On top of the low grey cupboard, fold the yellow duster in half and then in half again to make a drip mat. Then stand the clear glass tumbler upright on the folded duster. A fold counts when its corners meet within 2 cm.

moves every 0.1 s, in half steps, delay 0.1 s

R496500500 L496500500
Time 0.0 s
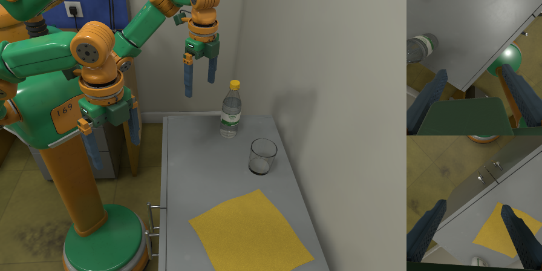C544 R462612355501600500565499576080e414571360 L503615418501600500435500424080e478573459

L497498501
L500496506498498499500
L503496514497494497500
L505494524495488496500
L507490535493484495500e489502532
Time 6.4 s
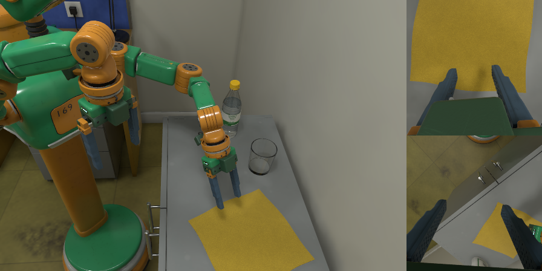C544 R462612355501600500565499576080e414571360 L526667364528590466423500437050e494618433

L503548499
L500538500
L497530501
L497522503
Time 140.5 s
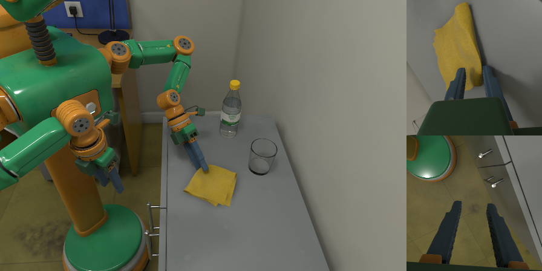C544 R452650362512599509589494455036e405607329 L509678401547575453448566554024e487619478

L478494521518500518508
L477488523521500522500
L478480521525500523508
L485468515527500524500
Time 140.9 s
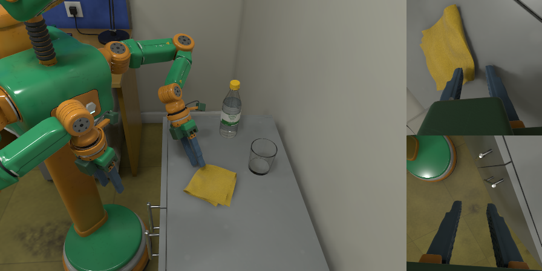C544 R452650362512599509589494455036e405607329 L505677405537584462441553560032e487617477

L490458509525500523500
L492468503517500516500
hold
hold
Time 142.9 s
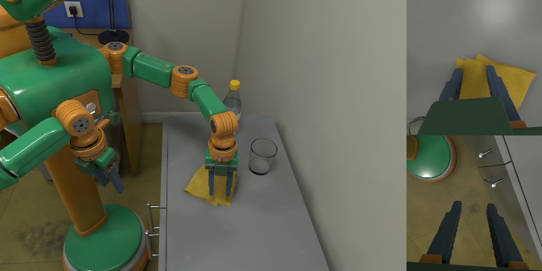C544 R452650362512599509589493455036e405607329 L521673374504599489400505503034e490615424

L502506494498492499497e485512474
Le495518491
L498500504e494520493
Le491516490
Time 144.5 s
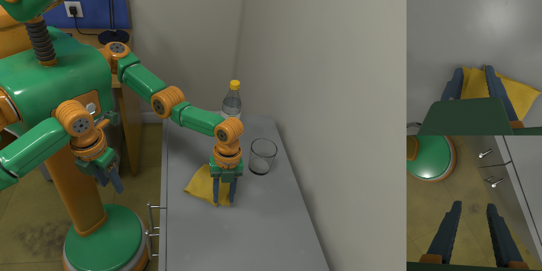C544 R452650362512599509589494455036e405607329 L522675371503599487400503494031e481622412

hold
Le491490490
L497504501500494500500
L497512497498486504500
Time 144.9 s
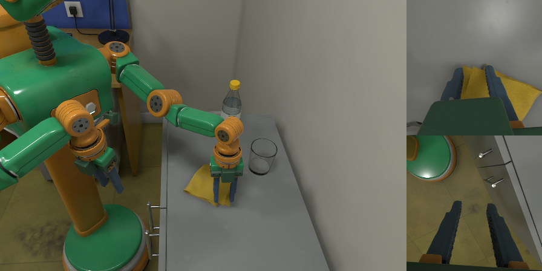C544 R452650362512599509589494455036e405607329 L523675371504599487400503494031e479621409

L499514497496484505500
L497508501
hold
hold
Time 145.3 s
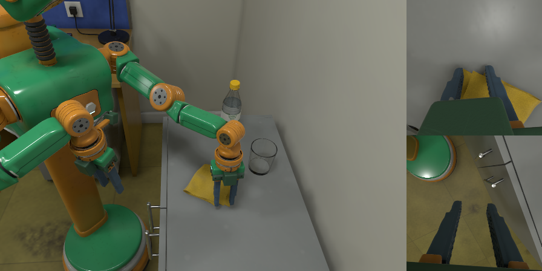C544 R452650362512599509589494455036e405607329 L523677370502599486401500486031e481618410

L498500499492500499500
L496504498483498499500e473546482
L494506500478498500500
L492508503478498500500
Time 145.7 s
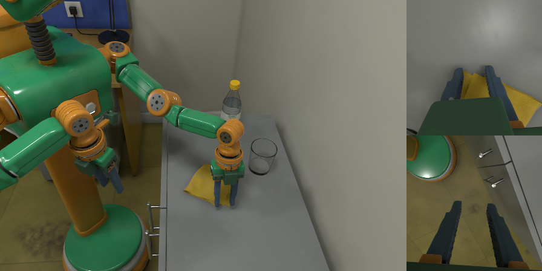C544 R452650362512599509589494455036e405607329 L523678369503598480401500485031e478623409

L495508502482498497500
L497512501487498499500
L497512501494500500500
L497510501
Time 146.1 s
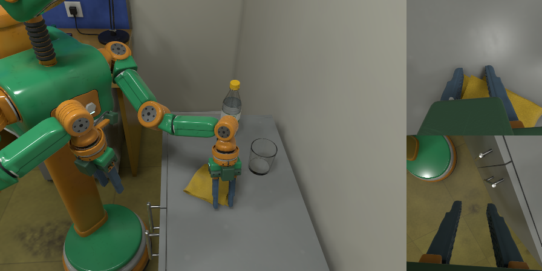C544 R452650362512599509589494455036e405607329 L522680369503594466401498484031e472632407

hold
L497502503500500500500
hold
hold
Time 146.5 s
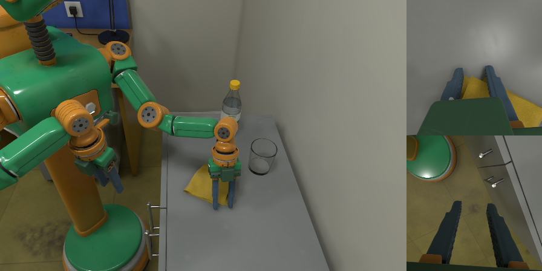C544 R452650362512599509589493455036e405607329 L522681369504594466401498484031e472632407

L497502501500500500494
L495502502500500500490
L493502501
L491502501500500500497
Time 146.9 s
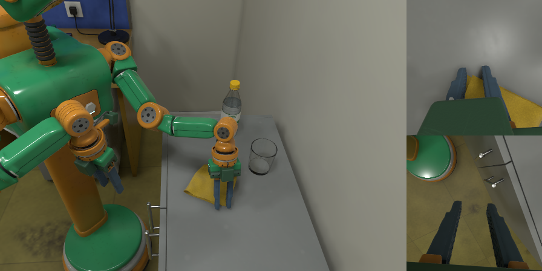C544 R452650362512599509589494455036e405607329 L522681369504594466401498484021e472632407

L491502501
L491502501499500502495
L493502501
L493502501502500501497
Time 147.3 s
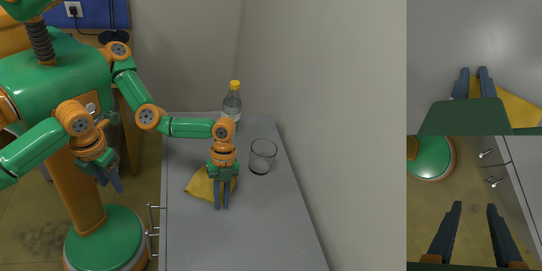C544 R452650362512599509589494455036e405607329 L521681369504594465401498484013e471633406

L493502501
L492502499500500500497
L492502499
L493502501500500500504
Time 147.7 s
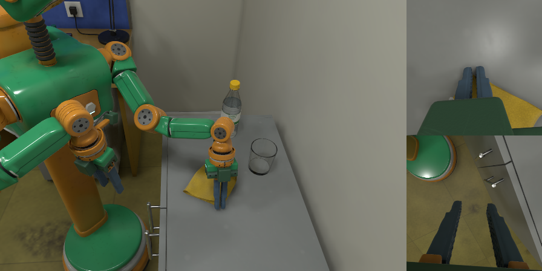C544 R452650362512599509589494455036e405607329 L520681369504594466401498484005e470633406

L495502502
hold
L497502501500500500497
hold
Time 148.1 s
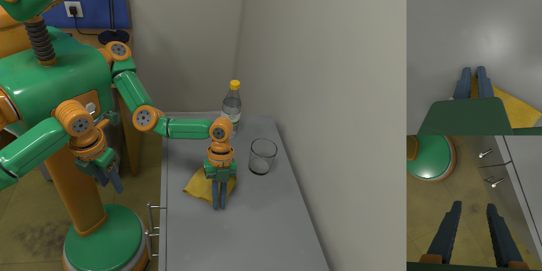C544 R452650362512599509589494455036e405607329 L519681369504594466401498484008e469634406

hold
L498502504502500501507
hold
hold
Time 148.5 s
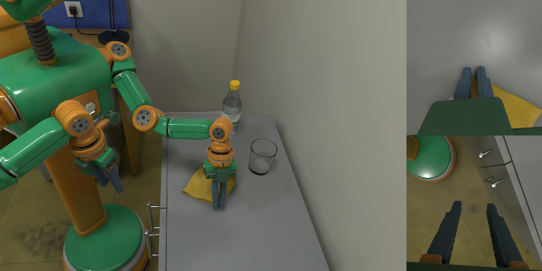C544 R452650362512599509589493455036e405607329 L519681369504594466401498484008e469634406

hold
L495502502500500500495
hold
L496502500498500499505
Le503510508
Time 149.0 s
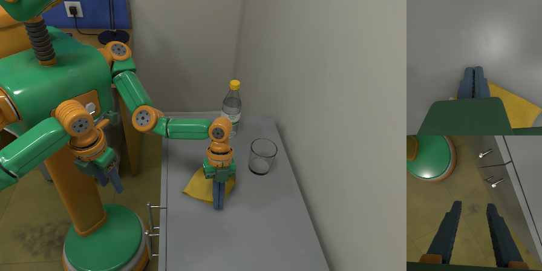C544 R452650362512599509589494455036e405607329 L519681369504594466401498484001e469634406

hold
L498502504502500501500
L497500503
L497496501
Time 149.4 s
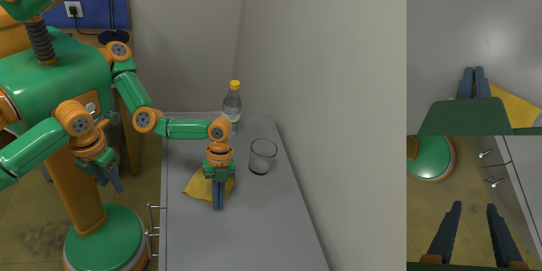C544 R452650362512599509589493455036e405607329 L519681369504594466401499484003e469635406

L498492499
L499488497500500500513
L500484496
L499480493500500500514
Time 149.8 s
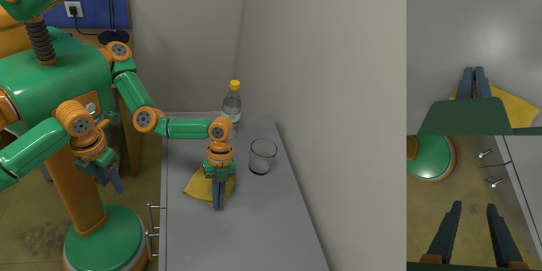C544 R452650362512599509589494455036e405607329 L519680368504594466401498484014e469634406

L498476495
L499474497
L498482499
L497494501
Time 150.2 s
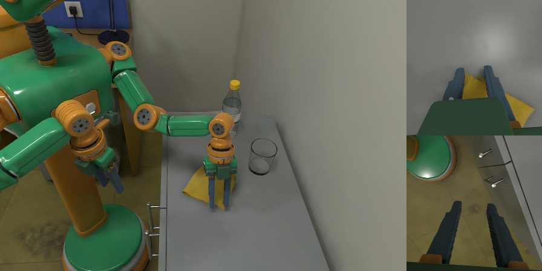C544 R452650362512599509589494455036e405607329 L519675367504594466401498484028e470632405

hold
hold
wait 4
R521506507510506496500 L498502504500506500500
R546512510519512491497 L498506504500510500497
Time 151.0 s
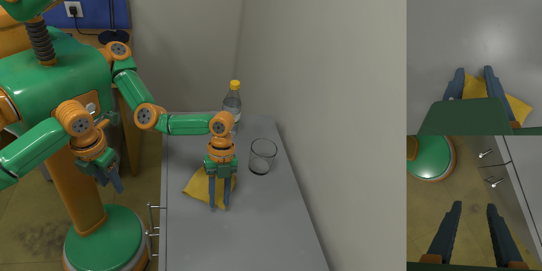C544 R452650362512599510589494455036e405608329 L519674367504594466401498484028e471631406

R564518513524516488500 L501508503500512500500
R574522515526520485500 L501508503500514500500
R579526518527522481500 L500506504500514500500
R580528516526522478497 L498506504498512499500
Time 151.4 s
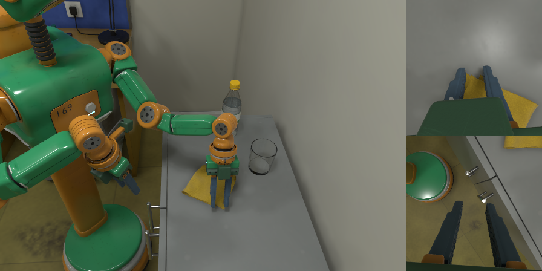C544 R466654365522594526582496443033e408614331 L519676367500594466400498494025e473630407

R578530515526522478500 L498506504498510499500
R577534517525522476500 L497506503500508500497
R574534515525522476500 L499504502500508500497
R570532514523522475497 L499502502500508500500
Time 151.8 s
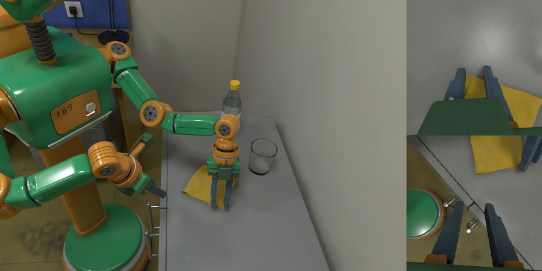C544 R481659368537585537573498432030e410620332 L520677367498594466400498500022e474630408

R566532514521522474500 L497502503500506500500
R559532514521522474500 L497502503500504500500
R552530511521522474500 L497502503500504500500
R544526509520522473497
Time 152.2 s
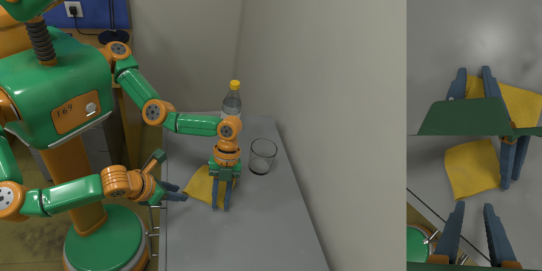C544 R495666370556571543562499422027e411630336 L520678367496594466400498505022e475630409

R531522508516520476500 L497500503500502500500
R521516507513516479500 L497502503
R509508504507510488500 L497508501
L497514501
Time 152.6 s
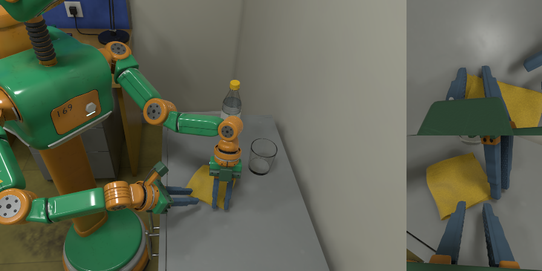C544 R503671372572555543551500414024e408638338 L520678367496594466400498507022e476629409

R497500501 L497512503
L497510503
hold
hold
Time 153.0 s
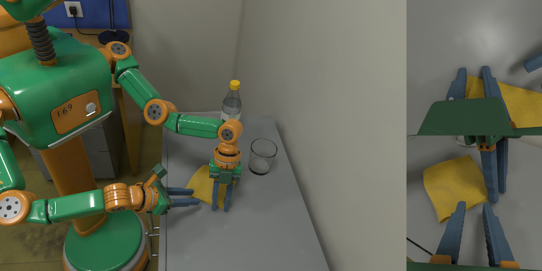C544 R503671372574553542549500413024e408639339 L520681367496594466400498506021e476630410

hold
L495502502500500500492
L493502501
L491502501500500500497
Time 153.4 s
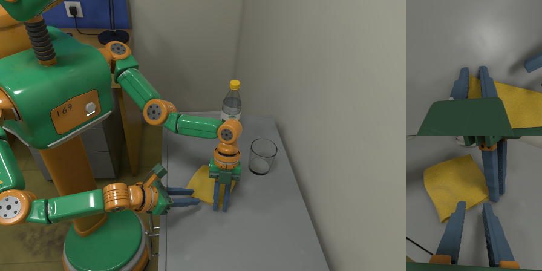C544 R503671372574553542549500413024e408639339 L520681367496594466400498506014e476630410

L488502502500500500493
L490502503500500500496
L490502503
L490502503500500500497
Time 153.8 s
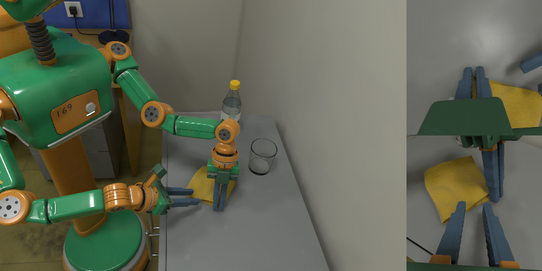C544 R503671372574553542549500413024e408639339 L519681367496594466400498506005e474632409

L490502503
L493502501502500501505
hold
hold
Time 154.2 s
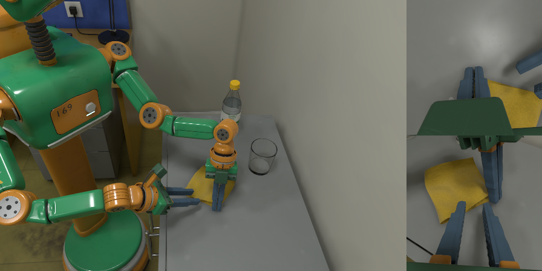C544 R503671372574553542549500413024e408639339 L518681367496594466400498506003e473632408

hold
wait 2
R514502508501500498495
R528504516501500498492 L497504503
R534510518
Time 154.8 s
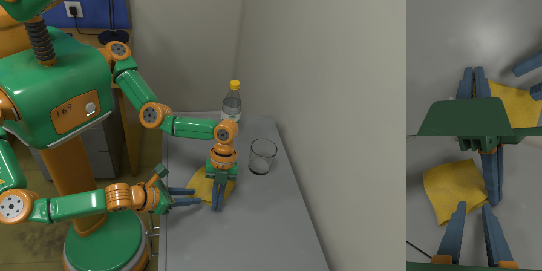C544 R505672373574553542549500413016e409640340 L518681367496594466400498506003e473632408

R529514518
R521520513
R511524509
R501520509
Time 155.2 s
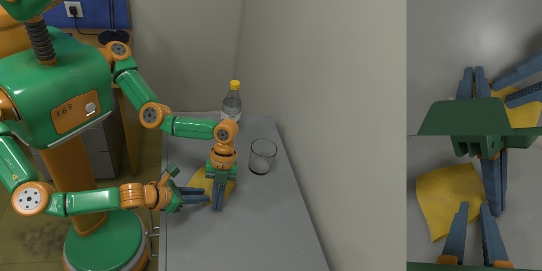C544 R511675376574553542549500413016e415640345 L518681367496594466400498506003e473632408

R489516511
R484512508
R484506508
R484504507
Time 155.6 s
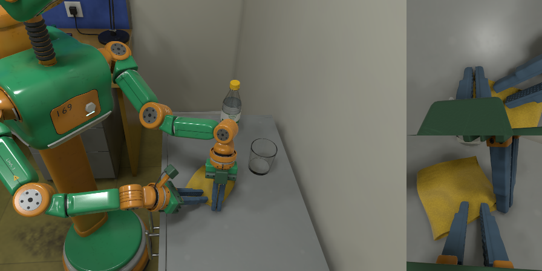C544 R509678377574552542549500413016e414642346 L518681367496594466400498506003e473632408

R487504505
hold
R495502502499500502500
hold
